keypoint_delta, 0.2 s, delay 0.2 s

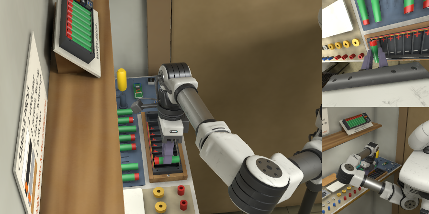R 14 969 855, -8 96 -27, -12 26 96, 17. Camera 1021, 0 68 73, 100 0 0

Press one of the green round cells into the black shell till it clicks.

R500506500499501507501497493
